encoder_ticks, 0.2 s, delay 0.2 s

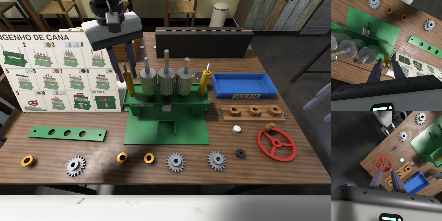R joints 138 80 -118 122 -73 103 -89, 334 -365 233, 0 0 -100, 76 64 0, 33. L joints 113 26 -109 86 111 -83 85, 502 126 193, 0 0 -100, -50 87 0, 33. Torso joints 330. Base. Head 0 55. Camera 142 0 509, 57 0 -82, 0 -100 0
3623,2962,702,3435,1218,3215,1039,33,3332,2347,805,3030,3310,1103,3016,33,330,0,0,2048,2048,2674

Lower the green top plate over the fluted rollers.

3623,2962,702,3435,1217,3215,1039,33,3356,2344,827,3010,3330,1062,3006,33,331,0,0,2048,2049,2674
